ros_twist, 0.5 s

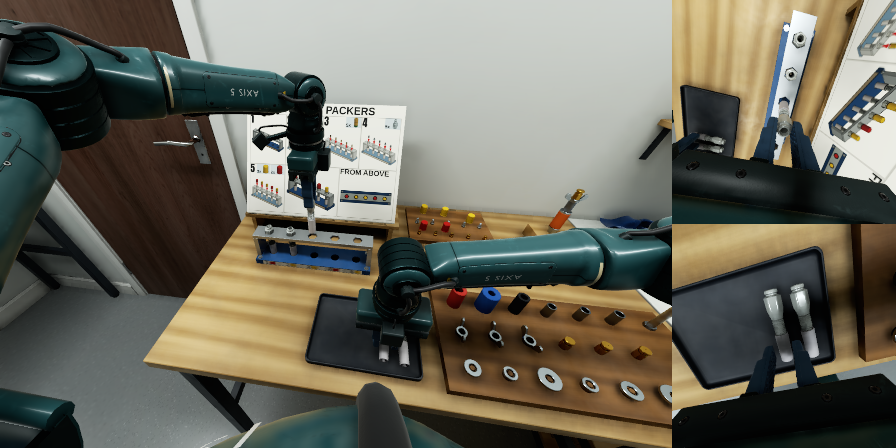R 341 -48 41, 3 -2 -100, -4 -100 2, 23. L 558 133 195, 0 1 -100, 100 0 0, 18. Base. Head 8 39. Camera 115 12 492, 77 11 -63, 14 -99 0

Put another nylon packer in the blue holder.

right_twist: {linear: {x: 0.000, y: 0.000, z: -0.043}, angular: {x: 0.00, y: 0.00, z: 0.00}}
right_gripper: {position: 0.023}
left_twist: {linear: {x: 0.001, y: -0.002, z: -0.103}, angular: {x: 0.00, y: 0.00, z: 0.00}}
left_gripper: {position: 0.009}
cmd_vel: {linear: {x: 0.000, y: 0.000}, angular: {z: 0.000}}
head: {pan: 0.00, tilt: 0.00}
